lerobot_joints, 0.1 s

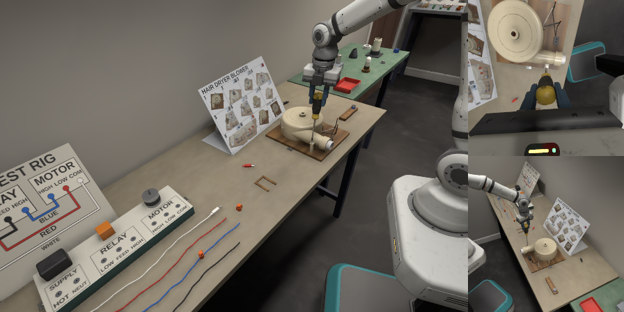R joints 37 14 110 0 55 -115, 428 -279 242, 1 0 -100, -98 21 -1, 32. Torso joints 555. Base. Camera 395 580 701, 31 -70 -64, -94 -33 -8
{"j1.pos": 37.2, "j2.pos": 14.1, "j3.pos": 110.4, "j4.pos": 0.1, "j5.pos": 55.2, "j6.pos": -114.9, "grip.pos": 29, "t1.pos": 554.5, "forward.pos": 0.0, "left.pos": 0.0, "turn_left.pos": 0.0}

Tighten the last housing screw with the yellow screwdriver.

{"j1.pos": 37.2, "j2.pos": 14.1, "j3.pos": 110.5, "j4.pos": 0.1, "j5.pos": 55.1, "j6.pos": -114.9, "grip.pos": 20, "t1.pos": 554.5, "forward.pos": 0.1, "left.pos": 0.0, "turn_left.pos": 0.0}
